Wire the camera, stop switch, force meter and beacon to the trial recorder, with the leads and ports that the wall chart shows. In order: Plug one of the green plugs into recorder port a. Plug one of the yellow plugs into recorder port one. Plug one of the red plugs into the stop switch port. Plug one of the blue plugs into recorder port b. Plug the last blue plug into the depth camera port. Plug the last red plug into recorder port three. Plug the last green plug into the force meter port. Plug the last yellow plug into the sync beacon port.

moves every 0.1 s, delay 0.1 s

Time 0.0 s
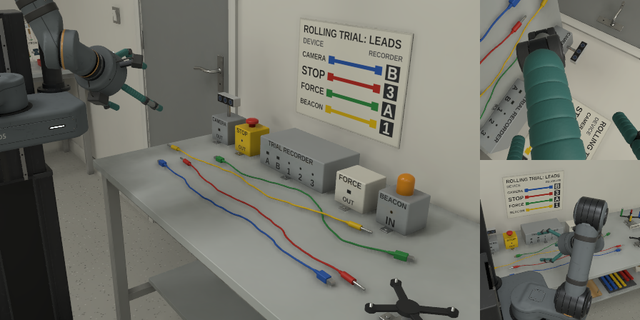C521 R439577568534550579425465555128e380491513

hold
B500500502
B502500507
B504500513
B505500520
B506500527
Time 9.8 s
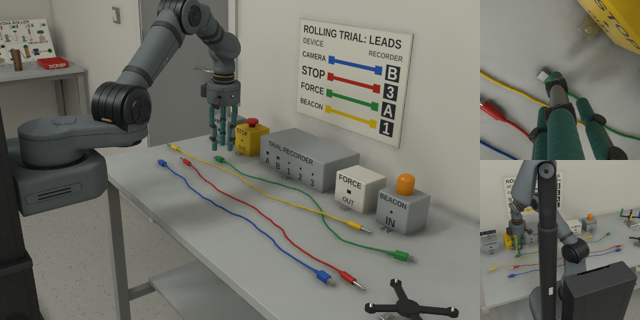C521 R486634627497600504585501552039e464532579

R501518498
R500516500501500500494
R500512500e503509500
R500508500
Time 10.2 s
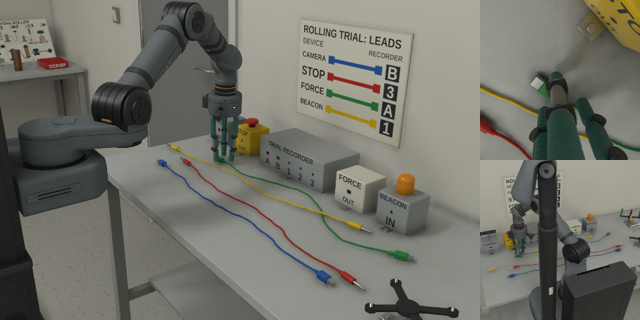C521 R487642626496600504585501552037e466536580

hold
hold
hold
R500501500500500500479
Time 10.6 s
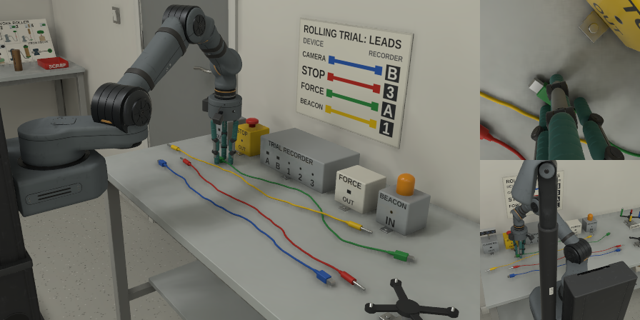C521 R487643626497600504585501552033e466536580

hold
hold
hold
hold
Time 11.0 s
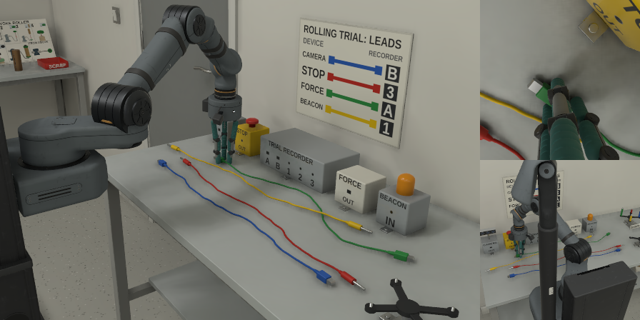C521 R487643626497600504585500552023e466537580

hold
hold
hold
hold
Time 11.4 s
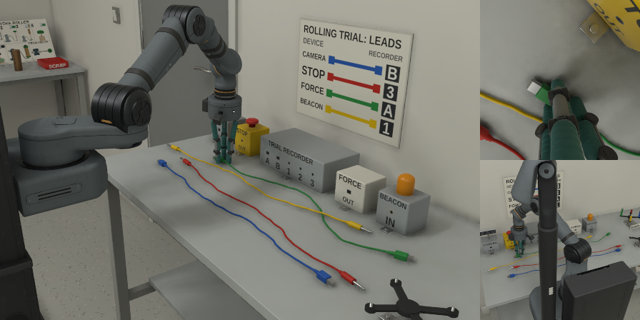C521 R487643626497600504585501552021e466537580

hold
R500495500
R500488499500501500500
R500479496500504500500
R500474493499510500500
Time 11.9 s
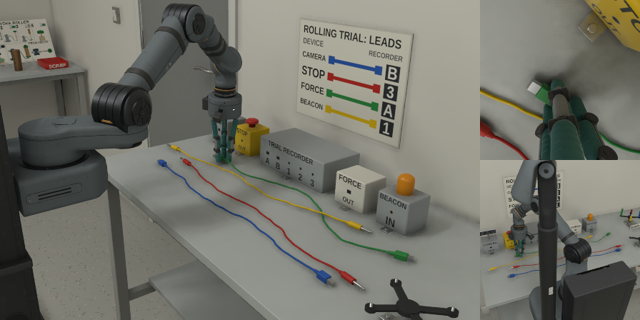C521 R487639626497600505586500551021e465533578

R501475488499519499500
R503480484500527499500
R505485482500530500500
R506489481500531501500
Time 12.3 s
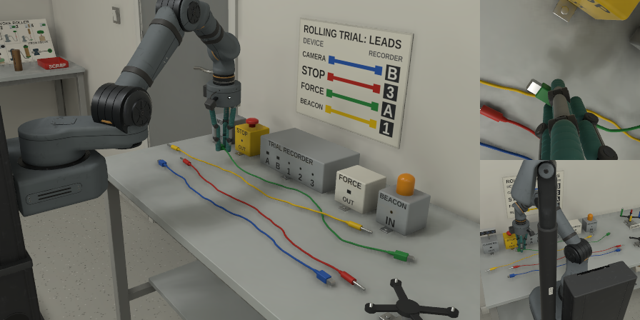C521 R488629620500600506598499521021e463526570

R508493481500532500500
R509495481500532500500
R510497482500531500500
R511499482500531501500
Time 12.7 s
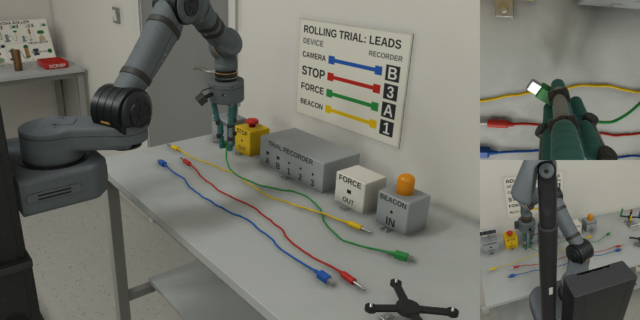C521 R491626612502600506596500473021e463522564

R511502484500531501500
R512503486500532500500
R512505488500532500500
R513507491500530500500
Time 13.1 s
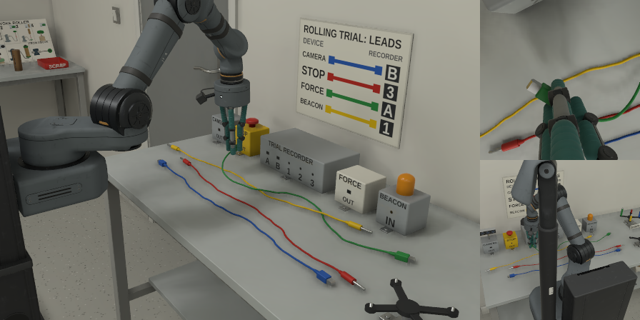C521 R496627605503600505573501432021e465522561

R512508495500527500500
R510507499500522500500
R508507501500513500500
R507506502500506500500
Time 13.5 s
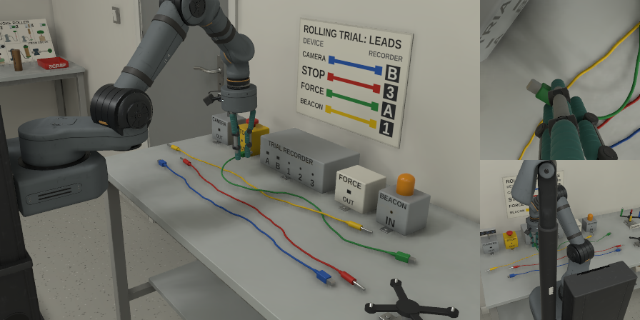C521 R501631604504600503543501410021e469524563

R504503502
R501501501
hold
hold
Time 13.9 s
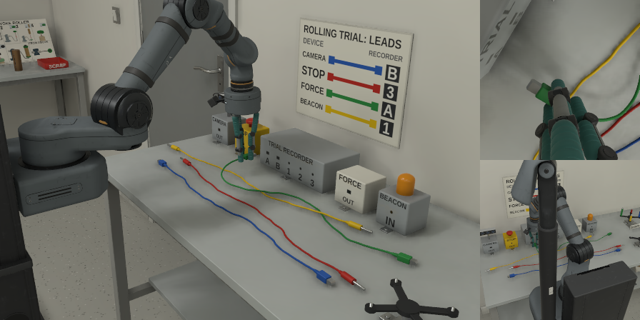C521 R503632604504600503541501409021e469525564

hold
hold
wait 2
R507502507500501501500
R515504513
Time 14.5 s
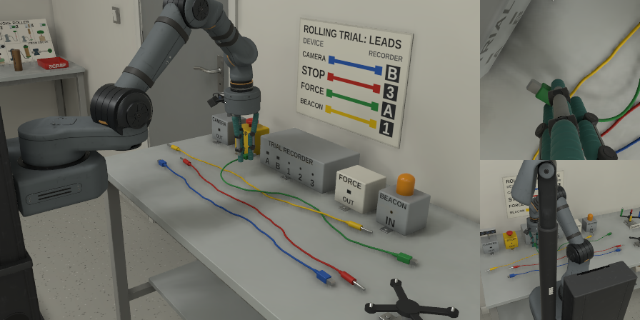C521 R503632604504600503541501409021e470526565

R519505515500501501500
R518503514501501500500
R514501510
R509500506
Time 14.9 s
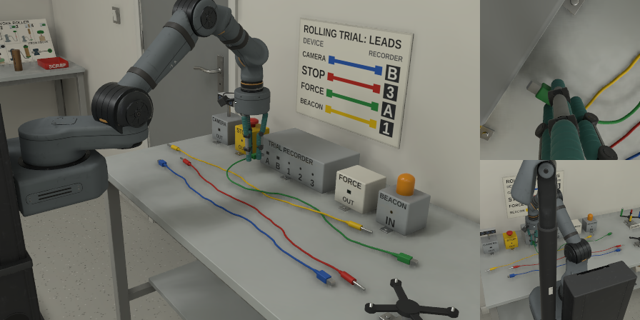C521 R510633611502600503539502408021e475532569

R506500504
R506499504
R505500504
R505500503
